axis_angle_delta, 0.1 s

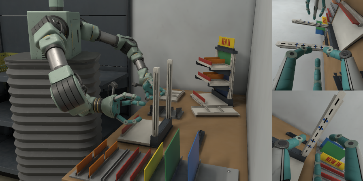R 405 -316 921, 96 -26 5, -27 -96 1, 73, tips 0 -44 146, 38 22 147, -39 22 146. L 490 -31 899, 18 -98 -7, -62 -6 -78, 36, tips 0 26 147, 22 -13 147, -22 -13 147. Base. Camera 394 -1348 1260, 0 97 -25, 100 0 0

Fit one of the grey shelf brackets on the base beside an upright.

right position: 0.0 0.0 0.0; gripper: 7.2; thumb: 0.0 0.0 0.0; index: 0.0 0.0 0.0; middle: 0.0 -0.1 0.0
left position: 0.4 0.5 -0.2; rotation: 0.45 -0.57 -0.69 12.4; gripper: 3.6; thumb: 0.0 0.0 0.0; index: 0.0 0.0 0.0; middle: 0.0 0.0 0.0
base: 0.0 0.0 0.0
